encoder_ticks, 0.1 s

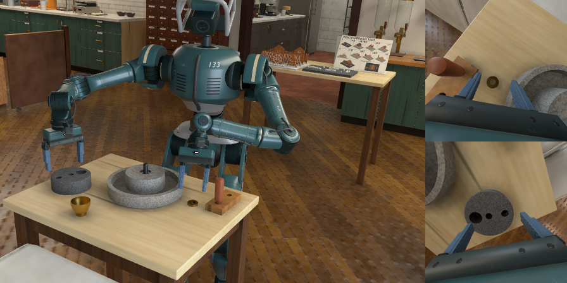R joints 73 44 -67 73 -105 96 -34, 554 -319 92, -1 0 -100, 86 -51 -1, 102. L joints 55 29 -64 106 -145 94 68, 517 111 64, 48 5 -88, 10 -100 0, 64. Torso joints 361. Base. Camera 1740 467 676, -91 -22 -34, -26 97 5
2874,2548,1284,2878,855,3146,1664,102,2675,2377,1317,3253,396,3116,2822,64,361,0,0,2048

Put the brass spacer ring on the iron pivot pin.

2874,2548,1285,2878,855,3146,1665,102,2654,2381,1304,3240,375,3084,2823,54,361,0,0,2048
